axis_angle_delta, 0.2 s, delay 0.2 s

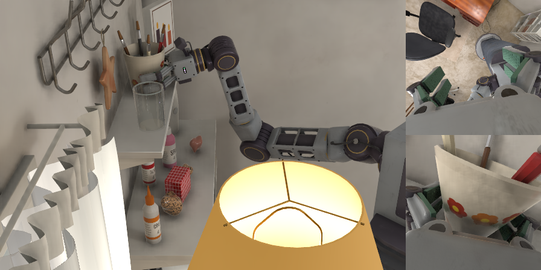R 489 -697 340, 81 -56 -18, -57 -82 1, 112. L 334 255 376, 0 0 -100, 0 -100 0, 112. Camera 1270 422 934, -57 -65 -50, -73 68 -4

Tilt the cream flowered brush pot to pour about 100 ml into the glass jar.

right position: 0.0 0.0 0.0; rotation: -0.76 -0.65 0.00 0.3; gripper: 7.7
left rotation: -0.68 -0.73 0.03 0.1
